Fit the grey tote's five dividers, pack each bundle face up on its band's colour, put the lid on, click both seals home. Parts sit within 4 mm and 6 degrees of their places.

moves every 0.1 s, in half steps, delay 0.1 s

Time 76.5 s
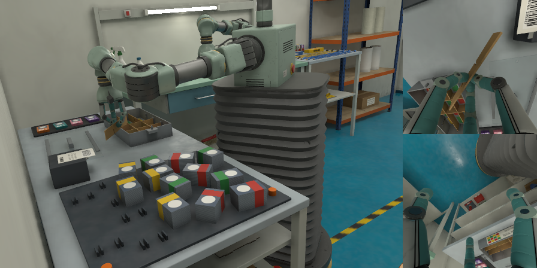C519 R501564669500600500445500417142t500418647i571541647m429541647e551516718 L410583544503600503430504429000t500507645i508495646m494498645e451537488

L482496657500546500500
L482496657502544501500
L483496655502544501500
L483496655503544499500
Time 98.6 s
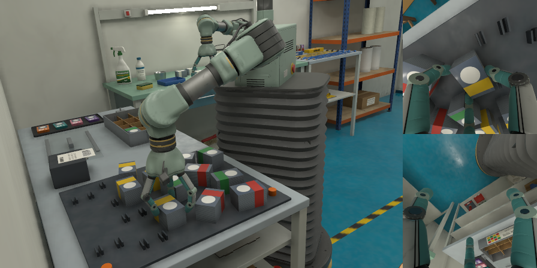C519 R501564669500600500445500417142t500418647i571541647m429541647e551516718 L470601425500600500418500443070t500540647i538476646m462476647e530512446

Lt500492498i491508498m509509498
Lt500488498i492509498m508509498
Lt500488498i494508499m506508498
Lt500489498i495509499
L502494501
L502480501i496509498m505509498
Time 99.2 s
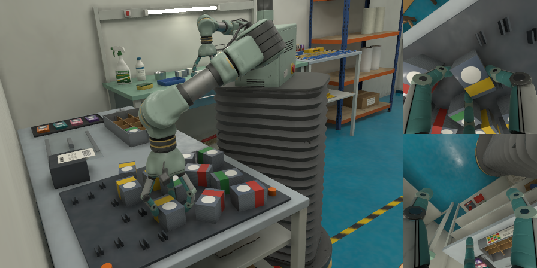C519 R501564669500600500445500417142t500418647i571541647m429541647e551516718 L470601425500600500418500443063t500541647i532479646m468479646e531512446

L501460503e507486503
L498432514i496509498m504509498e510468507
L493410534i492506498m508507498e511458510
L483404565e506452511
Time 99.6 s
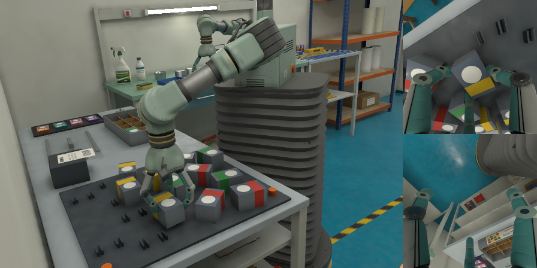C519 R501564669500600500445500417142t500418647i571541647m429541647e551516718 L470597425500600500418500443063t500542647i533479646m468479646e531510446

L471412595e499458511
L462430619500502500500i495507498m505507498
L459448631
L458464637i497508499
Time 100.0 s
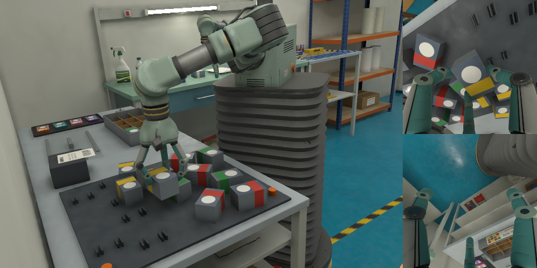C519 R501564669500600500445500417142t500418647i571541647m429541647e551516718 L466584437500600500418500443060t500541647i529479646m470479646e532503448

L457478641
L458486644i498508499m503508499
L459492646502502501500e431518497
L460494647e422526497
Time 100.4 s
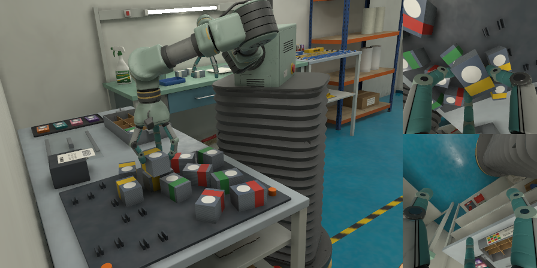C519 R501564669500600500445500417142t500418647i571541647m429541647e551516718 L459580459500600500417500444060t500541647i530479646m471479646e526501449

L460496647e410532500
L461496645500502500500e397540503
L463496646
L463496646i498509498m502509498
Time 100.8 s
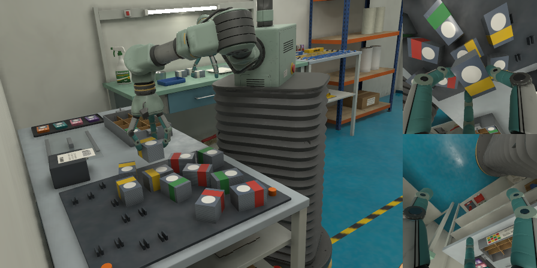C519 R501564669500600500445500417142t500418647i571541647m429541647e551516718 L453580481500600500417500444060t500541647i530480646m471479646e514505449

L465496647502502501500
L465496647
L465496647
L467496648501502503500
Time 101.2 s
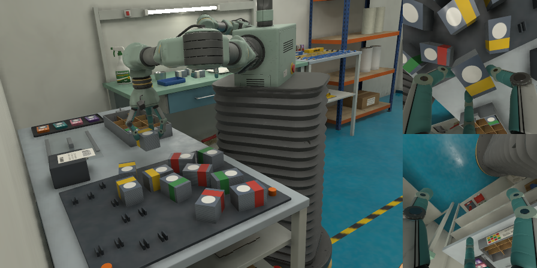C519 R501564669500600500445500417142t500418647i571541647m429541647e551516718 L448580503500600500416500445060t500542647i530480645m471480646e495515452

L469496649
L469496649i499508499m501508499
L469496649e360596622
L470496649500502500500e370564634
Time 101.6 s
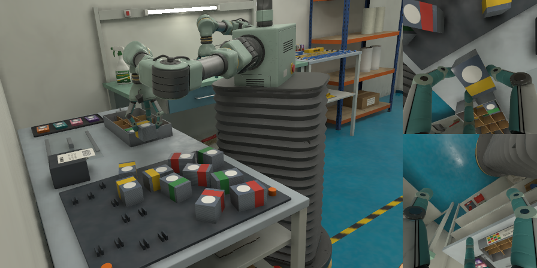C519 R501564669500600500445500417142t500418647i571541647m429541647e551516718 L442580526500600500416500446060t500542647i530480645m470480645e473533464

L472494650e382528635
L473494648e396506635
L473494648e408490632
L473496648t500487497i500508499m500509499e418488638
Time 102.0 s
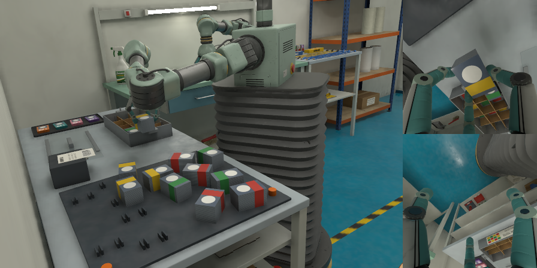C519 R501564669500600500445500417142t500418647i571541647m429541647e551516718 L438580546500600500415500447060t500542647i530480646m470480646e454541484

L474496647e430482633
L476504637e443490628
L480512619502502501500i495505498m505505498
L487526584
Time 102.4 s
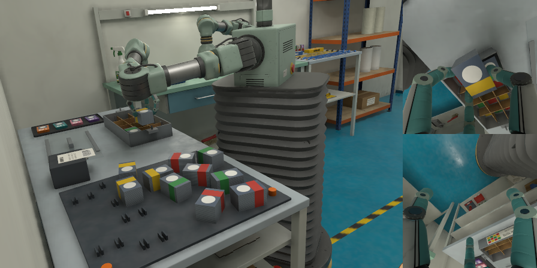C519 R501564669500600500445500417142t500418647i571541647m429541647e551516718 L434580571500600500415500447060t500542647i530480646m470481646e443539504

L495534548
L500530520
hold
hold
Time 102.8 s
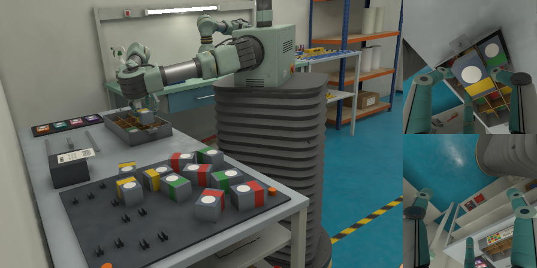C519 R501564669500600500445500417142t500418647i571541647m429541647e551516718 L432585582500600500415500448059t500541647i529479645m471479645e440541514

hold
hold
L502502501497500501500
L504508502497498503500
L504518502
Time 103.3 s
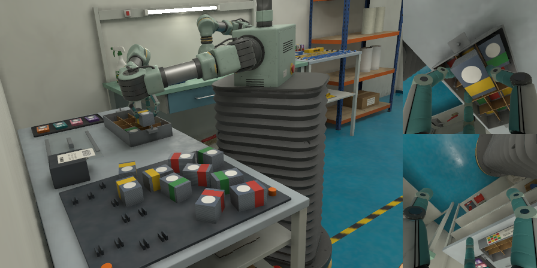C519 R501564669500600500445500417142t500418647i571541647m429541647e551516718 L432586582500600500415500448059t500541647i529479645m471479645e440542514

L502528501
L503534499
L503536499
L503532499
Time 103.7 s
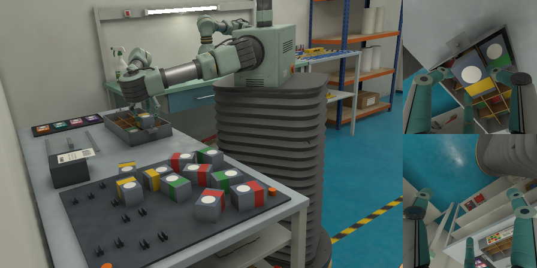C519 R501564669500600500445500417142t500418647i571541647m429541647e551516718 L432590583499600499415498447059t500541647i529479645m471479645e441544515

L503530499t500491498i497505499m503505499
L503522499t500497500i499502500m501502500
L504514500t500501500i501500500m499500500
Lt500502500i502499500m498499500
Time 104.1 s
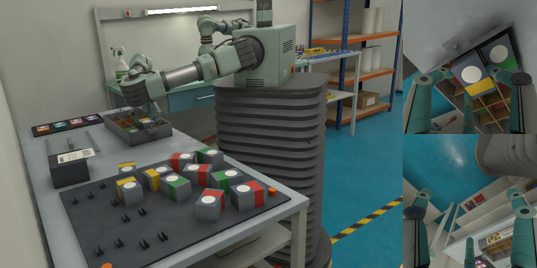C519 R501564669500600500445500417142t500418647i571541647m429541647e551516718 L432596583499600499415498447060t500542647i529479645m471479645e441548514

Lt500503500i503498500m497498500
L503498499t500504500i507497500m493497500
Lt500502500i507498501m492498501
Li506499501
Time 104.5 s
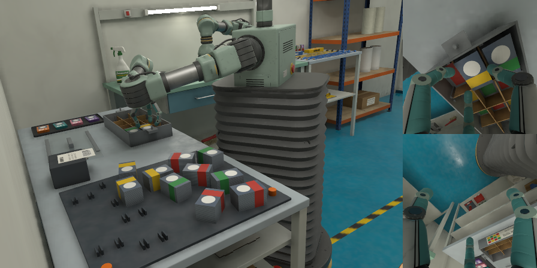C519 R501564669500600500445500417142t500418647i571541647m429541647e551516718 L433597583499600499415498447065t500545647i531478645m469478646e441548514

Li504500501m496500501
L502494501
L503480499
L502462501i501500500
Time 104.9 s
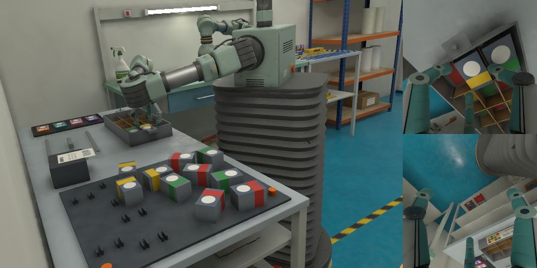C519 R501564669500600500445500417142t500418647i571541647m429541647e551516718 L433597583499600499415498447076t500546647i539476647m461476647e441548514

L503440499m499500500
L501428498
L501430498
L503442499
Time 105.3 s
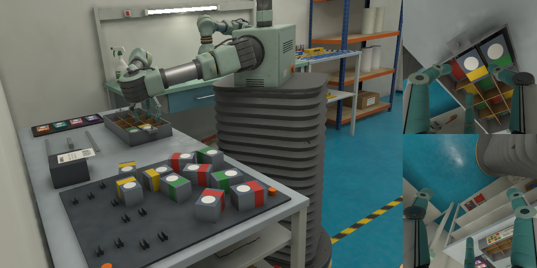C519 R501564669500600500445500417142t500418647i571541647m429541647e551516718 L433588583499600499415498447076t500546647i539477647m460477647e440544515

L503464499
L503480499
hold
hold
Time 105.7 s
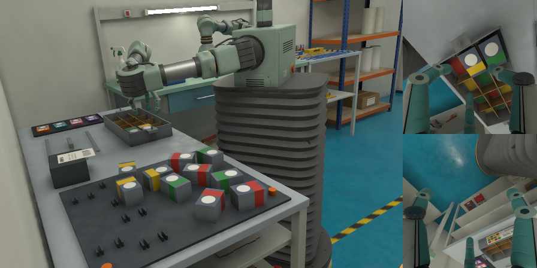C519 R501564669500600500445500417142t500418647i571541647m429541647e551516718 L433583583499600499415498447076t500546647i539476647m460477647e440539515

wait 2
B502492504
B505479512
B509463522
B513451529
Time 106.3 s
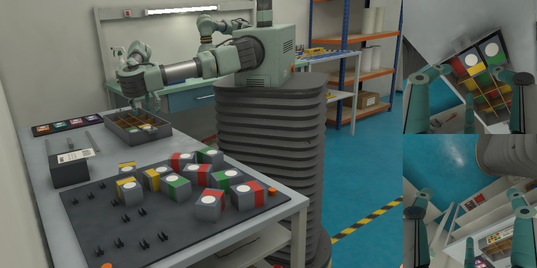C519 R501564670500600500446500416142t500418647i571541647m429541647e550516721 L433583583499600500416499446076t500546647i539477647m460477647e441539517

B515442533
B516439535
B516440534
B514446531
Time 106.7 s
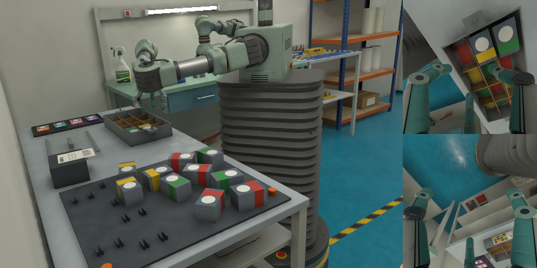C519 R498564688500600499453499412142t500418647i571541647m429541647e543516741 L439583595499600498421498439076t500546647i539477647m460477647e452539529

B511457525
B507471518
B504486508
hold
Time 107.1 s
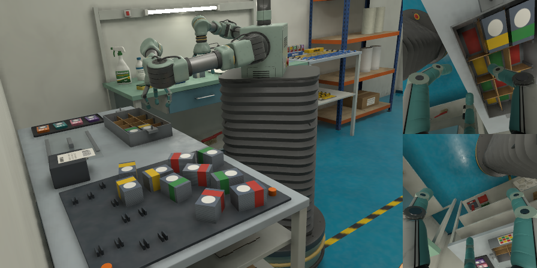C519 R495564702500600499460499408142t500418647i571541647m429541647e535516757 L442583605499600498426498433076t500546647i539477647m460477647e460539538

hold
hold
hold
hold
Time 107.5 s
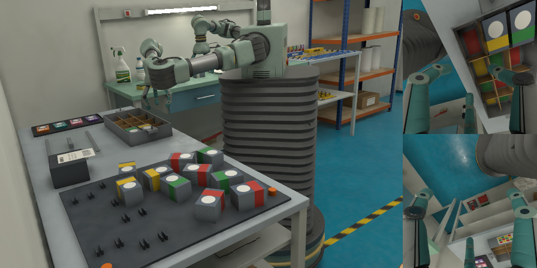C519 R494564700500600500461500408142t500418647i571541647m429541647e534516758 L442583603499600499426499433076t500546647i539477647m460477647e461539539

hold
hold
hold
hold
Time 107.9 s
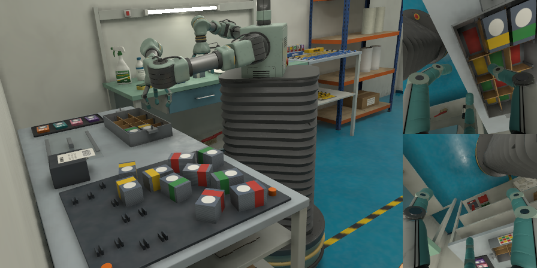C519 R494564702500600499460499408142t500418647i571541647m429541647e535516758 L442583605499600498426498433076t500546647i539477647m460477647e460539539

L504486486
L508478473i501500500
L514474445
L523478418t500501500m499500500
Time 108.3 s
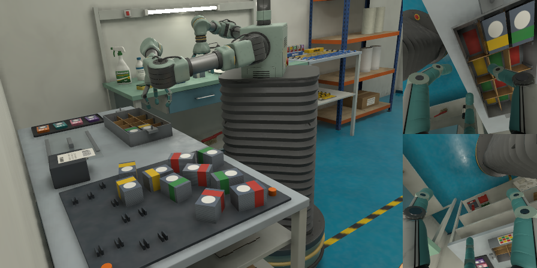C519 R494564702500600500460500408142t500418647i571541647m429541647e534516758 L442582603499600499426498433076t500546647i540477647m460477647e461538538

L533486392
L541492374500502500500i501500500
L547496365
L552498363m499500500
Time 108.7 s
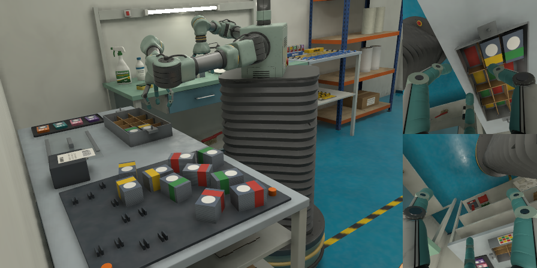C519 R494564702500600500460499408142t500418647i571541647m429541647e534516758 L445579589499600499426498433077t500547647i540477647m460477647e468536525

L556498365
L560496367501502498500
L565498369
L567496370t500501500i501499500m499499500
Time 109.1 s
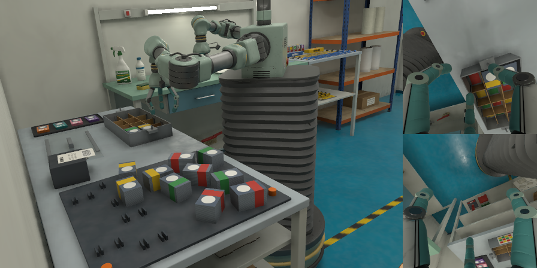C519 R494564701500600500460499408142t500418647i571541647m429541647e534516758 L453579568499600499425498434078t500547647i541477647m459477647e484534507

L572498373
L574496373t500501500i501499500m499499500
L579496378500502500500t500501500
L582496379
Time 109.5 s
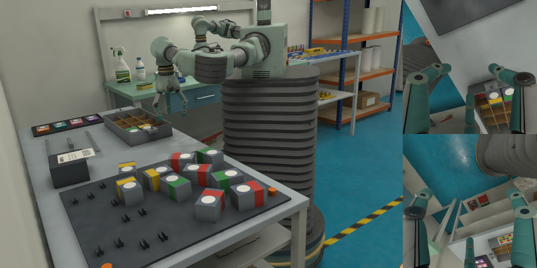C519 R494564701500600500460500408142t500418647i571541647m429541647e534516758 L463579548499600499425499434080t500548647i541476647m459476647e505529492

L585498383i501500500
L589498385
L592502386e655460490
L595508390
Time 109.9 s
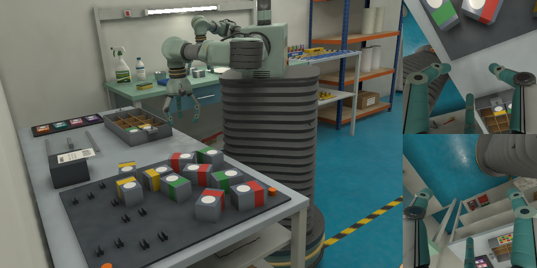C519 R494564701500600500460500408142t500418647i571541647m429541647e534516758 L475579529499600500424499435081t500548647i542476647m458476647e530521485

L595518394500502500500
L595532401
L586546414
L574556431e585504515
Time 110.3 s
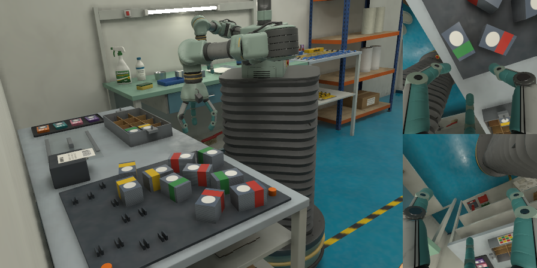C519 R494564701500600500460500408142t500418647i571541647m429541647e534516758 L488582512499600500424500435081t500548647i542476647m458476647e554516485

L551558456
L532554473
L517538488
L506520496
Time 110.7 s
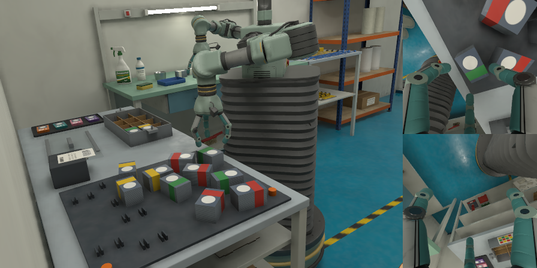C519 R494564701500600500460500408142t500418647i571541647m429541647e534516758 L498591503499600500424500435081t500549647i542476647m458476647e565516487

hold
hold
hold
hold
hold
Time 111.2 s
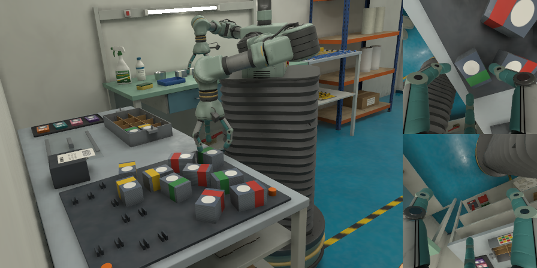C519 R494564701500600500460500408142t500418647i571541647m429541647e534516758 L498594502500600500424500435081t500549647i542476647m458476647e565517487

hold
L503496503
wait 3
L502504501
L502514501501502498500
L502524501
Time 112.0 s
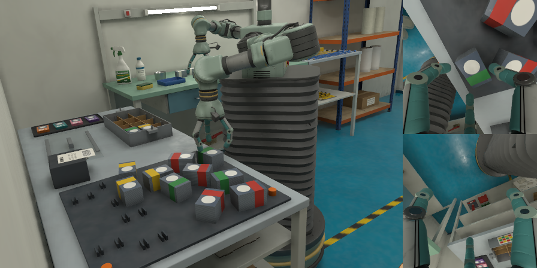C519 R494564701500600500460500408142t500418647i571541647m429541647e534516758 L498594502500600500424500435081t500549647i542476647m458476647e565517487

L501530503
L501532503
L502528501t500496500i496502500m504502500
L502522501t500488500i489506500m510506500
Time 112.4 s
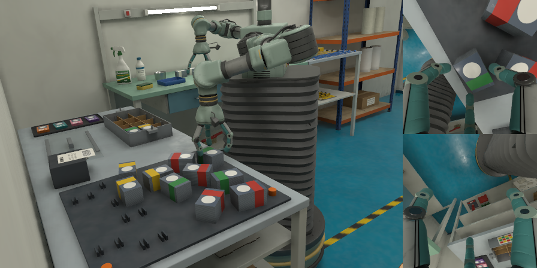C519 R494564701500600500460500408142t500418647i571541647m429541647e534516758 L498598503501600500423501436081t500549647i542476647m458476647e563518486

Lt500488500m510506500
L502506501t500495500i490506500m510506500
Lt500497499i499503499m501503499
Lt500493498i497505498m504505498
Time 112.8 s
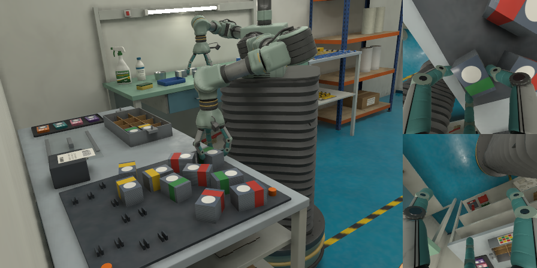C519 R494564701500600500460500408142t500418647i571541647m429541647e534516758 L498601503501600500423501436065t500542647i533479647m467479647e562519486

Lt500489497i494507497m506507497
R502498501
Li495508498m505508498
Lt500491498
hold
L502494501
L502480501i496508499m503508499
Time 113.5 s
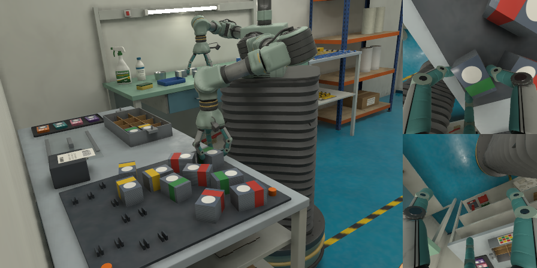C519 R494564701500600500460500408142t500418647i571541647m429541647e534516758 L498601503500600500423500436062t500542646i532480646m468480646e562519486

L501460503
L492434512e499486502
L481416527i497508499m503508499
L459410551499502502500
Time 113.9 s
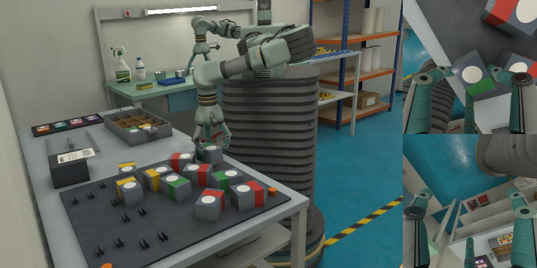C519 R494564701500600500460500408142t500418647i571541647m429541647e534516758 L497596503500600500423500436062t500543646i532480646m468481646e563518486

L438418573
L420436591500504500500
L411452602500504500500i498508498m502508498
L408470607500504500500
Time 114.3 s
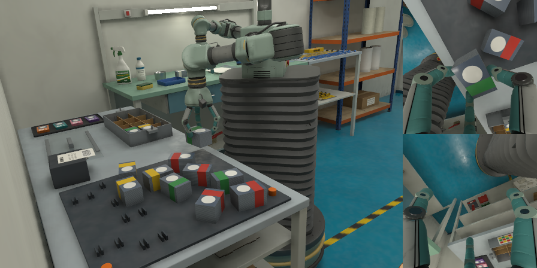C519 R494564701500600500460500408142t500418647i571541647m429541647e534516758 L488584514500600500422500437063t500543646i532481646m468481646e554516485

L407480611500504500500
L408490614500504500500
L408494614500506500500
L407496615
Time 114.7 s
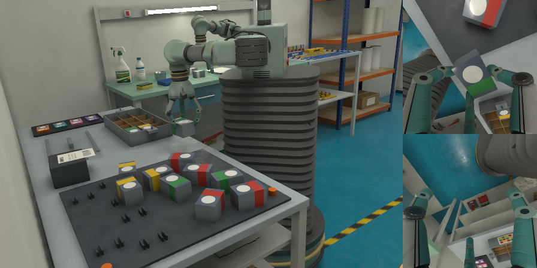C519 R494564701500600500460500408142t500418647i571541647m429541647e534516758 L474582530501600499421500439063t500544646i532481646m468482646e530521485

L408496614502506501500
L409496616
L409496615502506501500e347548577
L410494617e354534587
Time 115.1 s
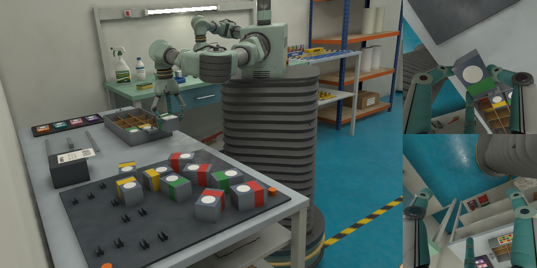C519 R494564701500600500460500408142t500418647i571541647m429541647e534516758 L461582546501600500419501441063t500544646i532481646m468482646e506530492

L410494617499506502500e364526593
L412494618
L412494618499506502500
L414496619
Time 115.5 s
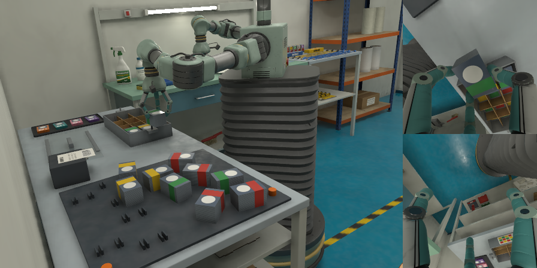C519 R494564701500600500460500408142t500418647i571541647m429541647e534516758 L445581566501600500418501443063t500544646i532481646m468482646e485535506

L414496619499504502500
L414496619499504502500
L417496618
L423500610499504502500
